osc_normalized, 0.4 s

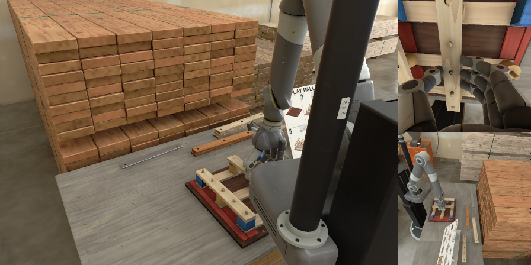R 368 23 85, -2 8 -100, 31 -95 -8, 34, tips 0 -58 176, 30 -1 170, 0 -1 170, -30 0 169. Base. Camera -392 428 701, 85 -20 -48, -23 -97 0

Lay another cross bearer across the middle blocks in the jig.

[0.000, 0.000, -0.055, 0.000, 0.000, 0.000, 0.75, 0.000, 0.000, 0.000, 0.000, 0.000, 0.000, 0.000, 0.000, 0.000, 0.000, 0.000, 0.000, 0.000, 0.000, 0.000]
